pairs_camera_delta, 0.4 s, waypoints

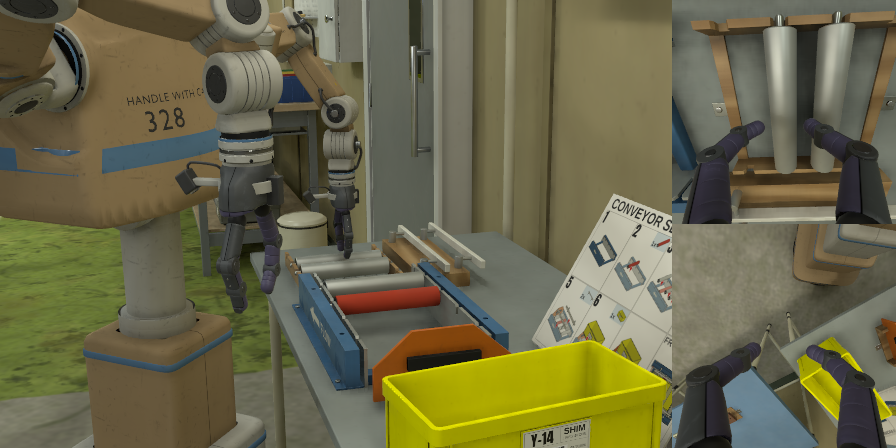R -93 75 1013, 3 97 25, 38 -24 90, 50, tips 0 -34 146, 0 33 146. L 18 55 1993, 3 97 24, -22 -23 95, 43, tips 0 30 146, 0 -29 146. Base. Camera 613, -3 -97 -24

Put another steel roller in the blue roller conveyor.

R: position x=+0 y=+0 z=+0 grip=+1 thumb thumb_x=+0 thumb_y=+0 thumb_z=+0 index index_x=+0 index_y=+0 index_z=+0 | L: position x=+2 y=+34 z=+9 grip=-1 thumb thumb_x=+0 thumb_y=-1 thumb_z=+0 index index_x=+0 index_y=+0 index_z=+0 | base forward=+0 left=+0 turn_left=+0.0
